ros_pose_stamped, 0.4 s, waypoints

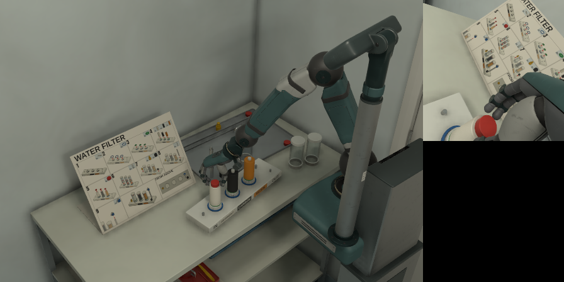R 420 291 153, -4 -1 -100, 81 59 -4, 37, tips 16 20 125, 25 72 126, 7 72 125. Base. Camera -696 1084 1378, 65 -46 -61, -58 -81 -1
pose: {position: {x: 0.4200, y: 0.2913, z: 0.1528}, orientation: {x: -0.455, y: -0.890, z: 0.013, w: 0.015}}
gripper: {position: 0.0375}
thumb: {thumb_x: 0.0157, thumb_y: 0.0196, thumb_z: 0.1246}
index: {index_x: 0.0246, index_y: 0.0720, index_z: 0.1259}
middle: {middle_x: 0.0067, middle_y: 0.0721, middle_z: 0.1253}
base: {forward: 0.0000, left: 0.0000, turn_left: 0.000}

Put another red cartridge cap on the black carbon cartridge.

pose: {position: {x: 0.4201, y: 0.2907, z: 0.1582}, orientation: {x: -0.455, y: -0.890, z: 0.013, w: 0.015}}
gripper: {position: 0.0410}
thumb: {thumb_x: 0.0147, thumb_y: 0.0190, thumb_z: 0.1246}
index: {index_x: 0.0236, index_y: 0.0745, index_z: 0.1259}
middle: {middle_x: 0.0068, middle_y: 0.0750, middle_z: 0.1252}
